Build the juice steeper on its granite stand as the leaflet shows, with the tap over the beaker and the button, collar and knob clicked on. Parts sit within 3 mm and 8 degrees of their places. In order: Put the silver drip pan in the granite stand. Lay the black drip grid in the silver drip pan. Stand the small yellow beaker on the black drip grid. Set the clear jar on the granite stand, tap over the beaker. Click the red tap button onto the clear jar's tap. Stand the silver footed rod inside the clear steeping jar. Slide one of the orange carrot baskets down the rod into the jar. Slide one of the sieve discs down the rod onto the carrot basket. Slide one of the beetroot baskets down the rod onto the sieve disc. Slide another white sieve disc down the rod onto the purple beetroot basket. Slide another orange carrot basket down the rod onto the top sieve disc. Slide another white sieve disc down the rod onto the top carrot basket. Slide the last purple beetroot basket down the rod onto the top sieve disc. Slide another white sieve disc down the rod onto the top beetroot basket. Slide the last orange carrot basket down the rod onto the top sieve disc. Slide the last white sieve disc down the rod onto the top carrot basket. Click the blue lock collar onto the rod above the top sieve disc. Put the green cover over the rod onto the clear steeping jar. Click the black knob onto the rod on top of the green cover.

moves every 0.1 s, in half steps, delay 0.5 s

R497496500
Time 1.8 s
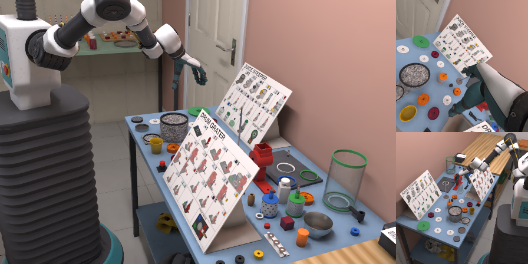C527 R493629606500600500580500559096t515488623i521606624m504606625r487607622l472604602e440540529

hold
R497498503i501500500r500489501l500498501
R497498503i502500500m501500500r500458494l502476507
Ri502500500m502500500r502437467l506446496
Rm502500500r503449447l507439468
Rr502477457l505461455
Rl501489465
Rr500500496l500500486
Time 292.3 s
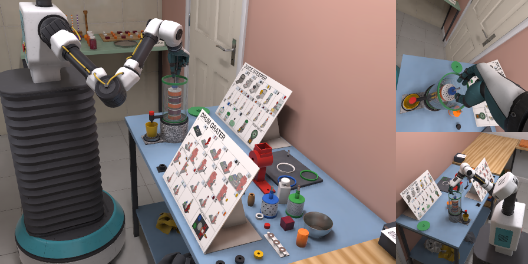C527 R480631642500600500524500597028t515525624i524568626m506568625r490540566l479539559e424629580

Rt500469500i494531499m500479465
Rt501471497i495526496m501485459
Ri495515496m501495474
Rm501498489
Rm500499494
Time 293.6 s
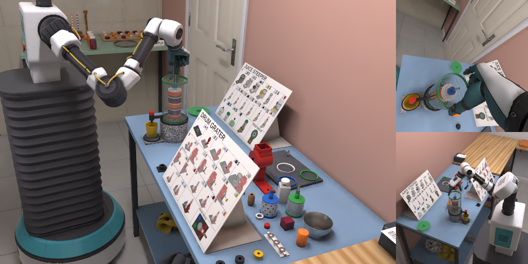C527 R480629642500600500524500597063t515493624i515599625m506543574r490540566l479539559e425629581

R571524585499526499500t501511490i501495496
R555530594497528497500t500504496i500498499
R541536597497528497500t500503499i500498500
R529544600499526499500t500500499i500499499
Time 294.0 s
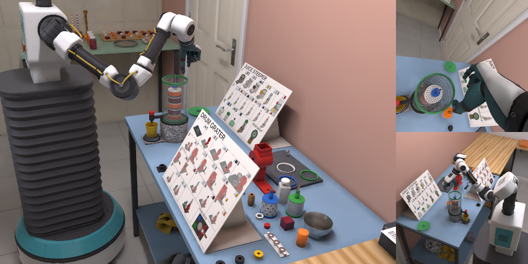C527 R494626646499600501528499596038t516508619i516581614m506543574r490540566l479539559e434631599

R521552599499524499500m500500499r500500499
R511562598500520497500i500499500m500501500r499500500
R504568593500516497500m500500499r500500499
R500576586500512497500m500500499l500500499
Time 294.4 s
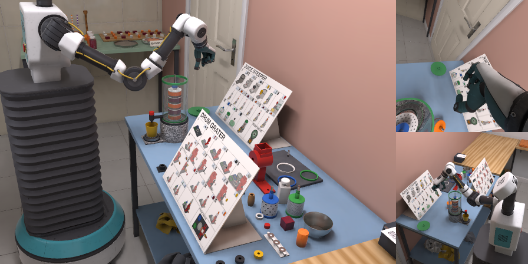C527 R508632664499600500544500590025t516519607i517574608m506543574r490540566l479539559e439632626

R496580579r500500499
R492590572i500499500m500500501r500500501l500500501
R489594563m500500501r500501500l500500501
R488600556499498499500m500500499r500500499l501500500
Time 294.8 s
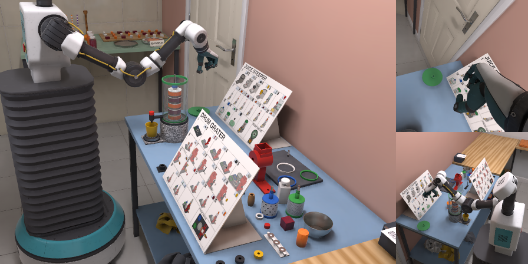C527 R512644684499600500557500582024t516519606i517572607m506544574r490540566l479539559e435634646

R486602546499494499500
R489602538501494499500t500503500m500500501r500500501l500500501
R491596528501494499500t500500501m500500501r500500501l500500501
R493580515501494499500t500499500m499500500r500501500l500500499
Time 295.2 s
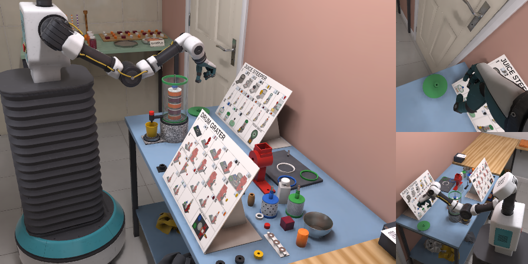C527 R511662700499600500560500580023t516519606i517571608m506543574r490540566l479539559e428638657

R494558508t501502500m500500501r500500501l500499500
R497534503m500500501
R496512501l500500501
R497500500t500501500
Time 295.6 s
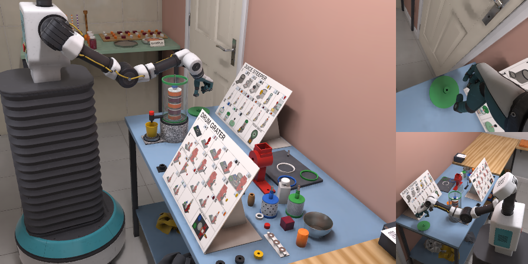C527 R509684709499600500557500582022t516520606i517571608m506543573r490540565l479539559e423641661

hold
hold
hold
hold
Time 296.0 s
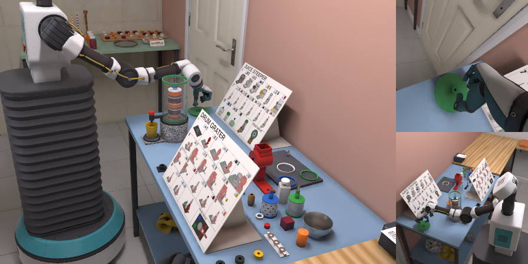C527 R509695711500600500556500583020t517522606i517571608m506543574r490540566l478539559e423640662

R499496499
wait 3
R496508501
R493522501
R493530501497500500500
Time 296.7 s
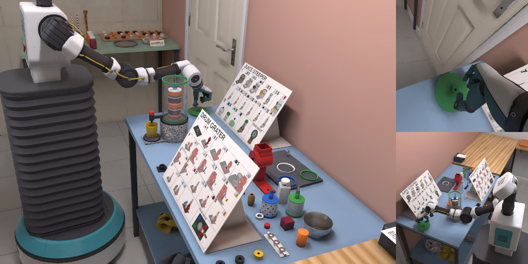C527 R509695710500600500556500583020t517522606i517571608m506544574r490540567l478539560e423641661

R496530501
R499524501
R497518500
R497508500
hold
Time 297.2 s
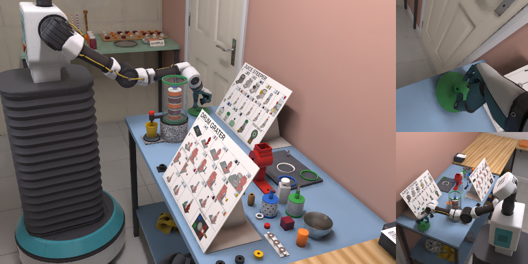C527 R508699711500600500556500583020t517522606i517571608m506544574r490540567l478539560e423641661

Ri500501500
hold
hold
Ri500501501
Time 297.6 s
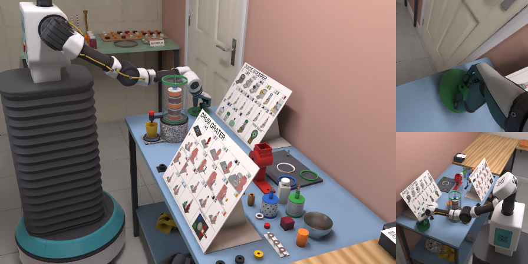C527 R508704711500600499556501583020t517522606i517571607m506544574r490540567l478539560e424639662

hold
R496498501
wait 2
Rt500505500i500496501
hold
Ri500495500
Rt500498500i501495500
Ri501495500
R497500500500500500500i500495500
Ri500495501
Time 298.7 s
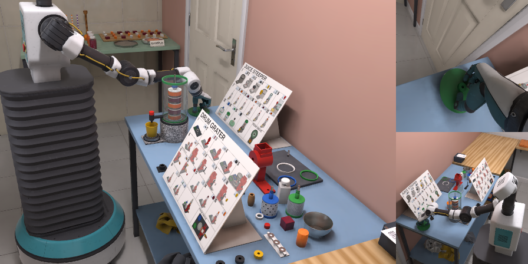C527 R508704711500600499556500583019t517523606i517571607m506544574r490540567l478539560e424639662

Ri500496501
Ri500495501
Ri501495500
Ri501495500
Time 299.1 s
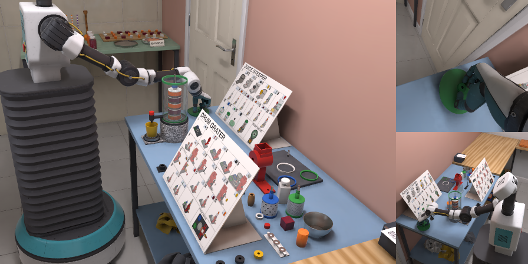C527 R508704711500600499556501583015t517524607i518565607m506544574r490540567l478539560e424639662

Rt500504499i500498499m500500499r500500499
Rt501509497i501495497m500500497r500500497l501500498
Rt501513495i502491494
Ri502489494m500500497r500500497l501500497
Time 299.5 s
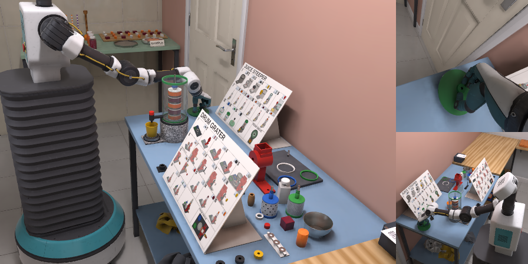C527 R508704711500600500556500583013t517523607i518560608m506543574r490540567l478539560e424639662

Rm500500497r500500497
R496490499t500508495m500500497r500500497l501500497
R496474499m500500497r500500497
R496448496500498500500
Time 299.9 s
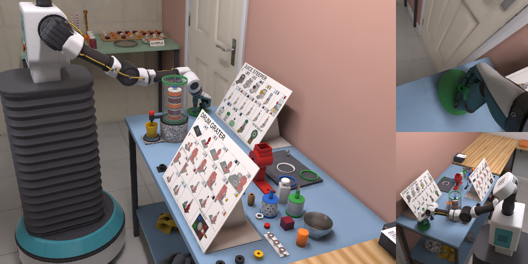C527 R508704711500600500556500583011t517525607i518559608m506544573r490540565l479539559e424639662

R497424489500494500500i503486492m500500497r500500497l500500498
R495410474500490500500
R495400466500488500500t499507495m500500497r500501497l500500498
R495394457500488500500
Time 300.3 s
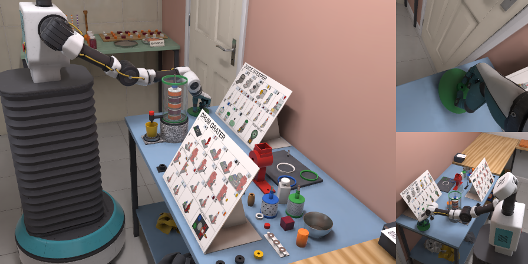C527 R508704711500600500555500583009t518528607i518561609m506544569r490540562l479539556e424639662

R497394453500490500500
R497398448500492500500m500501498r499501499l500501499
R498400443499494501500
R500402439500496503500
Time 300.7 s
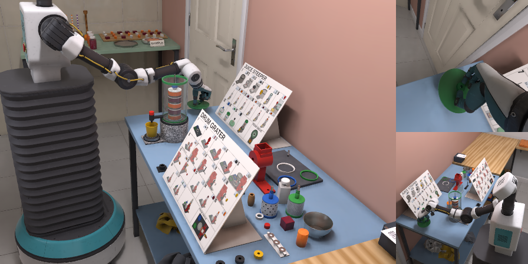C527 R508691708500600500553500585009t518528607i518561609m506544566r490540559l479539553e422642660

R500404436r500502499l500501499
R500408431500502500500
R499412426500504500500
R494416422500506500500
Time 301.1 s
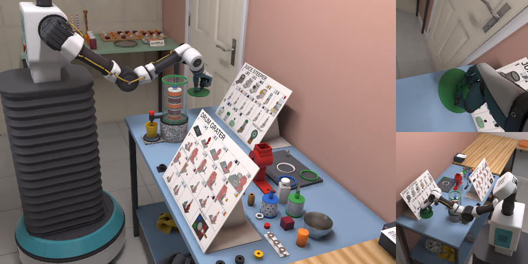C527 R508670698501600500546500589009t518528607i519561609m506544564r490541557l479540552e425643654

R490422418500508500500
R482428415
R473434412500504503500
R461442416500498503500
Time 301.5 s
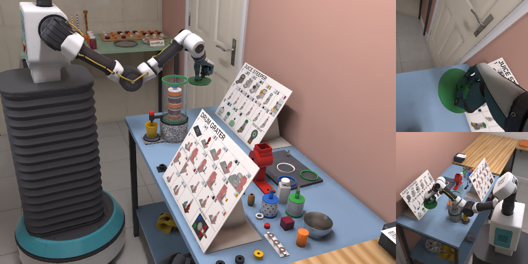C527 R508652685500600500545500589010t518528607i519561609m506545563r490543556l478541551e431639646

R445446420500488500500
R431450431500474500500
R418454440500460500500
R416464456500454503500
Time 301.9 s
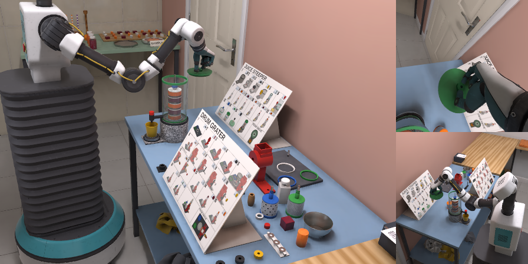C527 R507636667501600500549500587010t518528607i519561609m506545563r490543556l478541551e436636632

R424476470500454503500
R442492483501462501500
R462508492501474501500t498507495l500501500
R479512498501484501500
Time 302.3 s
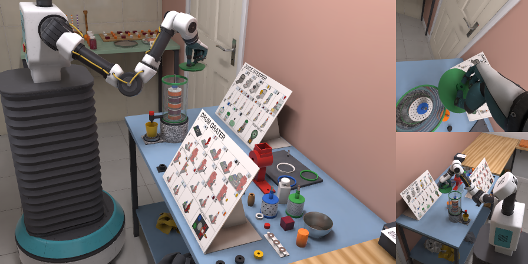C527 R497625650501600500542500591010t518528607i519561609m506545563r490543556l478541551e436633610

hold
hold
hold
hold
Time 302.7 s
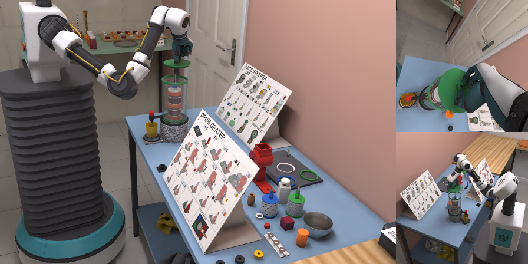C527 R482620643501600499513501599010t518528607i519561609m506545563r490543556l478541551e432627591

R501516501504500504500
R506532503506500506500
R504538501504500504500
R501532501
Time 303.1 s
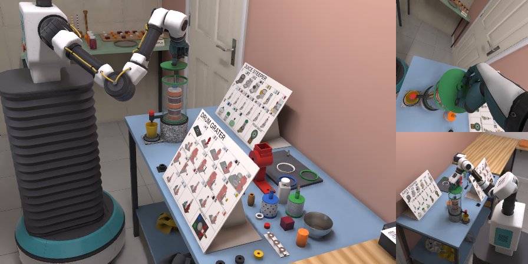C527 R480622642500600500506500600010t517528607i519561609m506545563r490543556l478542551e431627588

R499528501
R497528503
R497526503
R496520501
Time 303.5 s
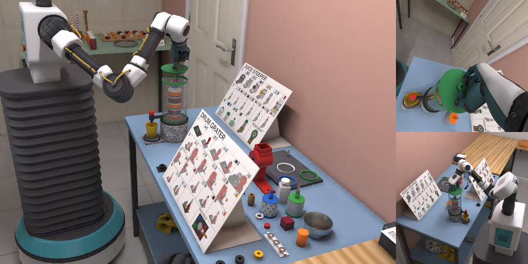C527 R481627642497600502506498600010t517528607i519561609m506545563r490543556l478542551e430628587

R497510500
R497502500
hold
hold
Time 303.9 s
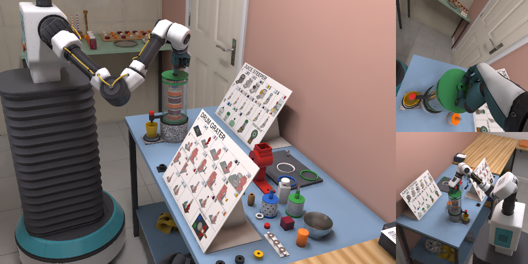C527 R481634642497600503506498600010t517528607i519561609m506545563r490543556l478542551e427631586

R497498503
R497502503
hold
R499500501t499505497i501489494
R497500500t500502499i500496498
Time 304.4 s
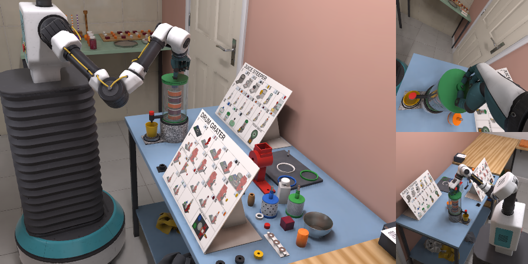C527 R481636642497600503506498600010t517528607i519561609m506545563r490543556l478542551e426632585

R497500500t500499500i500501500
Rt500496500i501503500
Rt499494501i500505500
Rt499493500i499509499m500499505r500498504l501498503
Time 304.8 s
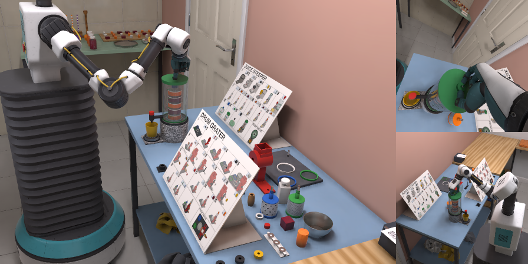C527 R481637643497600503506498600010t517528607i519561609m506545563r490543556l478542551e425632585

Rt499494500i498508499m500498507l500499503
Rt500495499m500499509r500498507l501498506
Ri499500499m500500506r500500504l500499504
Ri500498500m500501504r500500502
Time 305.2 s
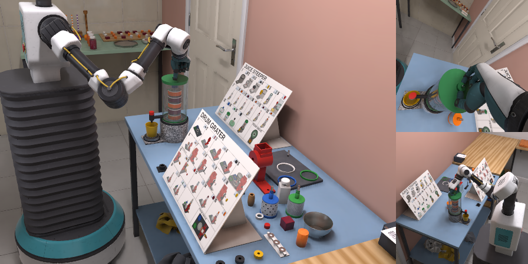C527 R481637642497600503506498600013t517526607i518564609m506545563r490543556l478542551e425632585

Rt500502500m500501503r500499504l501499503
Rt500503500m500500502
R497494503
R497480503i500498499
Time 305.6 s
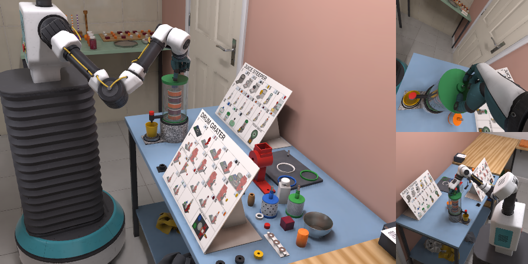C527 R481638642497600503506498600022t516520606i517572608m506543571r490541562l478540555e425632585

R497462503t501505499i501493498m500500498r500501498l500501499
R497456500t501510498i502490496m500500497r500500497l500500497
R497460500t501501501i500502501m500501500r500500501l500500501
R497474500t500497501m500500502r500500502
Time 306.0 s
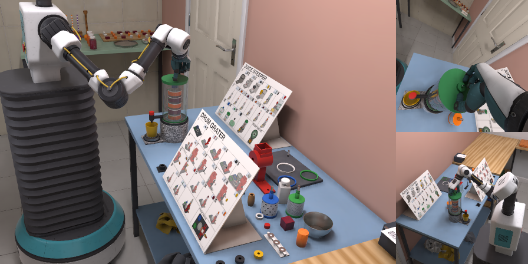C527 R481638642497600503506498600020t516522606i517570608m506544574r490540566l479539559e425632585

R497488503m500500502l500500502
hold
hold
hold
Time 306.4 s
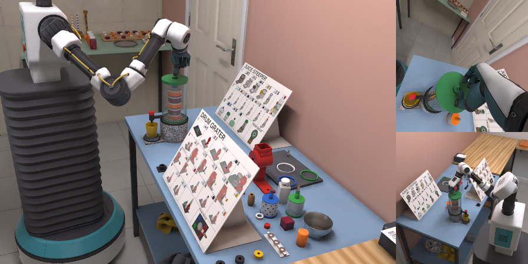C527 R481631642497600503506497600009t517529605i518562605m506543572r490540564l479539557e427630586

Rt500498505i499504506m500500504
Rt501489514i500515515m499503521
Rt500476517i501528516m498525542
Rt498470512i506528509m499548544
Rt498475503i506519501m501557527
Rt498487499i505507499
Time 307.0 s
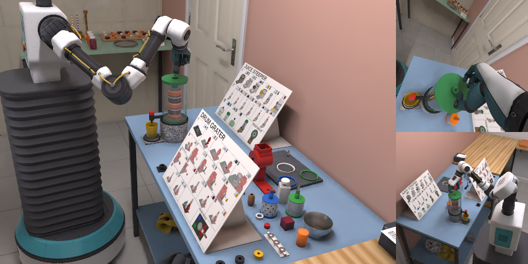C527 R481629643497600503506498600017t517524606i517569608m506544574r490540566l479539560e428629587

Ri503503499m501519500
Rt499498500
hold
hold
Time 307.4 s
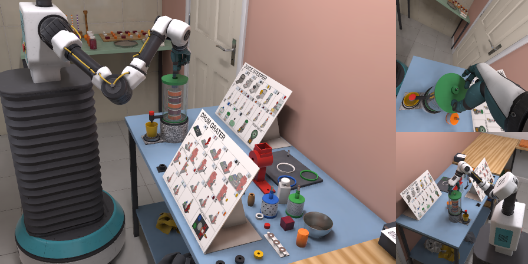C527 R481629643497600503506498600065t517501624i518598625m504565617r490540566l479539560e428629587

R507484499500508500500t500507501i500492501m500494500
R521474493500516500500t500515501i500483501m500487500
R544478485500528500500t500514501m500488500
R563494476500536500500i500487500m500488500
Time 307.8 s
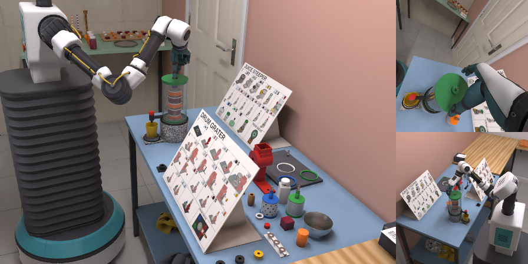C527 R481629643497600503506498600096t515488623i524606624m506605625r490540566l479539560e428629587

R574520467499538499500t501508500i500487500m500488500
R576542460497534497500t500505499i500487500m500488500
R567564455497528497500t500501498i500488500m500488500
R556576454500520497500t500509499i500495500m500489500
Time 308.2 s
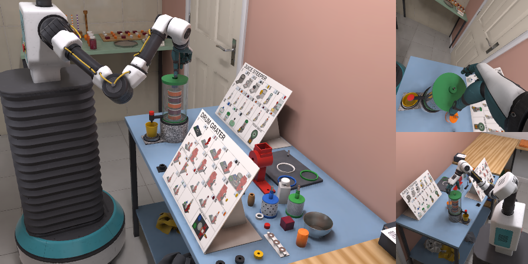C527 R483627642497600503512497599090t514493623i524597625m506599625r490540566l479539560e430628588

R548584454500516497500t500510500i500497500m500495500
R542586457497512497500t500511500m500496500
R538588461497512497500t500501500i499497500
R533590462497514497500t501507499i499494500m500494499r500500498l500501498
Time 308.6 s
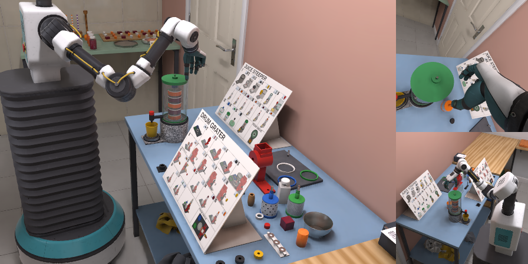C527 R498631635498600503536498593059t515507625i524579625m506584625r490540566l479539560e431629591

R532590461499518499500t500502500i499500500m500499500r500500499l500501500
R532592461499522499500t500511498i500497499m500496499r500500498l500500499
R536592462499528499500t499501500i501503500m501502500r500500501l500500501
R537588467497534497500
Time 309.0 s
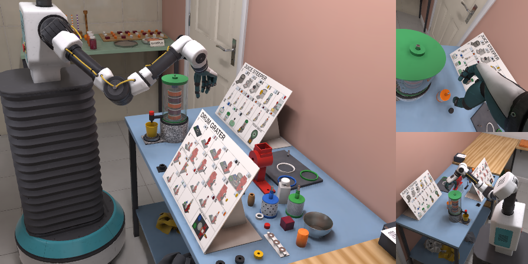C527 R509648626499600503548498588042t515516624i524573625m506574625r490540566l479539560e429632591

R534580472496538499500t500497501m500503501
R530570479499536499500
R521554488499526499500
R510536496499516499500
